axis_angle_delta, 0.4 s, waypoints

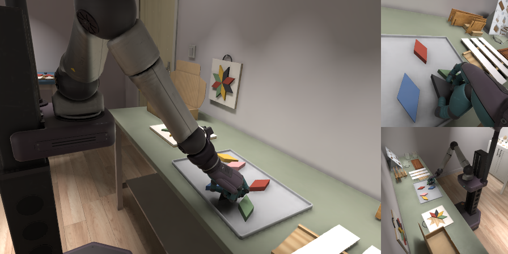R 407 -336 29, 21 17 -96, 66 -75 1, 23, tips 17 20 107, 17 72 108, 6 43 70, -10 41 62, -22 40 57. Base. Camera -48 -748 465, 54 77 -35, 83 -55 8

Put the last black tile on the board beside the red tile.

position: 3.6 8.0 5.2; rotation: 0.01 0.00 -1.00 6.7; gripper: 0.8; thumb: 0.1 0.5 -0.1; index: 0.1 -0.6 -0.2; middle: 0.0 0.0 -0.5; ring: 0.0 0.0 -0.4; little: 0.1 0.0 -0.3
base: -0.1 0.0 0.0
